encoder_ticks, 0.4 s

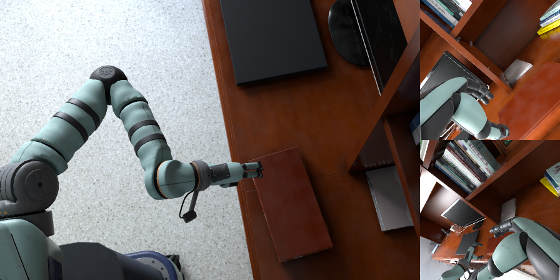R joints 52 35 15 130 -129 107 -109, 428 -115 377, -18 98 -9, 92 13 -37, 81, tips 13 -10 103, 18 89 104, 3 90 105. L joints 48 64 -40 135 47 -103 107, 523 217 138, 41 4 -91, -91 -9 -41, 50, tips 12 -8 105, 18 -71 105, 3 -70 105. Torso joints 181. Camera 511 -66 1229, -5 34 -94, 98 -16 -11
2640,2445,2220,3528,579,3268,813,81,13,-10,103,18,89,104,3,90,105,2598,2777,1596,3584,2584,876,3264,50,12,-8,105,18,-71,105,3,-70,105,181

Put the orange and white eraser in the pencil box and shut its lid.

done
